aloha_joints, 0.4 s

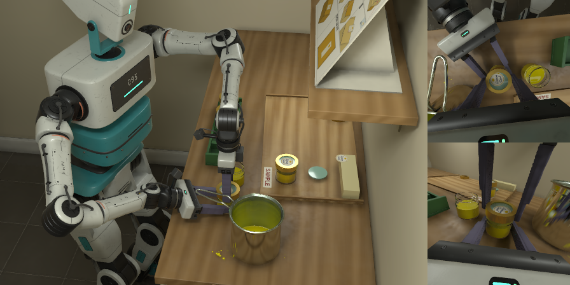R joints 63 49 -105 118 -31 -31 -81, 487 -28 21, 67 66 -34, 70 -71 0, 65. L joints 104 1 -112 74 110 -75 89, 484 -30 72, 0 0 -100, -38 92 0, 70. Torso joints 369. Base. Camera 1087 -1220 1290, -38 69 -61, 88 47 -1
[1.823, 0.024, -1.947, 1.286, 1.928, -1.304, 1.557, 0.55, 1.099, 0.862, -1.840, 2.058, -0.542, -0.538, -1.419, 0.51, 0.369, 0.000, 0.000, 0.000]

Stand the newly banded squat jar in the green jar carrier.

[1.771, 0.043, -1.870, 1.287, 1.849, -1.355, 0.726, 0.47, 1.103, 0.863, -1.843, 2.063, -0.538, -0.540, -1.425, 0.42, 0.368, 0.000, 0.000, 0.000]
